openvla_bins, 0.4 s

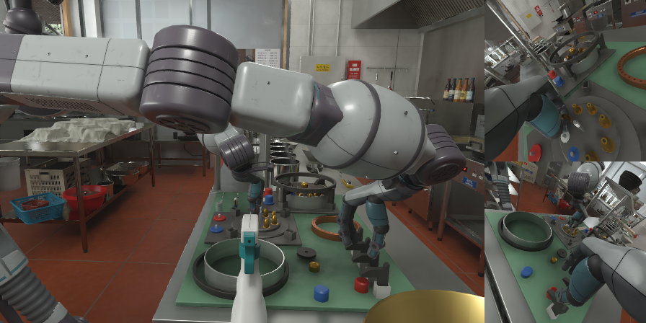R 262 179 744, -2 97 24, -46 -22 86, 45, tips 21 25 154, 30 91 155, 6 91 155. L 42 162 1120, 2 97 25, -29 24 -92, 0, tips 19 -44 152, 24 -72 155, 9 -55 79. Camera 466, 1 -97 -22

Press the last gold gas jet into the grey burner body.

128 128 128 128 128 128 97 128 128 128 128 128 128 128 128 128 129 116 126 128 128 128 0 128 128 128 128 128 128 128 128 128
